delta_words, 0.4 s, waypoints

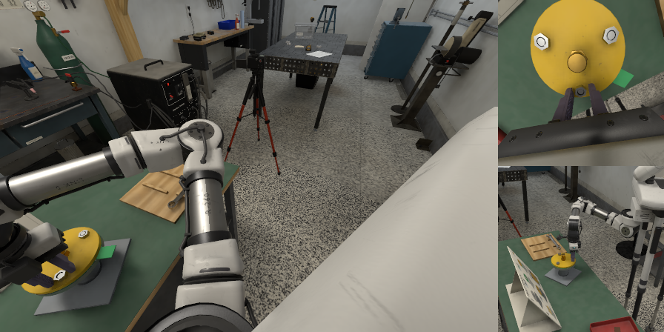R -409 442 133, 0 100 0, 69 0 72, 29. Base. Camera 574, 0 68 73, 100 0 0

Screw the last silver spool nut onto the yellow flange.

R right 0 ccw 55 B500500500
